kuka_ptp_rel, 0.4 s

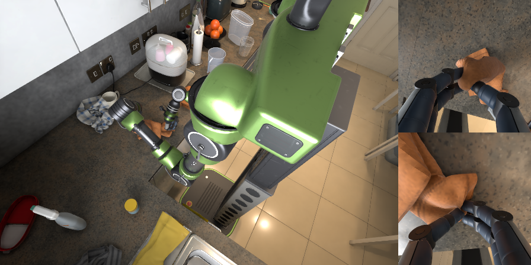R joints -21 -4 102 37 -82 113, 418 -23 928, 0 1 -100, -4 -100 -1, 0, tips 0 -9 145, 12 3 146, -12 3 146. L joints -2 5 116 38 -98 117, 513 141 1069, 14 1 -99, 25 -97 3, 0, tips 0 8 145, 12 -6 147, -12 -4 147. Torso joints 774. Base. Camera 3 482 1903, 23 -49 -84, -84 -54 9

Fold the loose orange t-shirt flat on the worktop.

R: PTP_REL {A1 0.65, A2 -0.47, A3 1.82, A4 0.06, A5 -1.47, A6 0.30}
L: PTP_REL {A1 0.58, A2 2.39, A3 -3.48, A4 -0.01, A5 1.84, A6 -0.36}
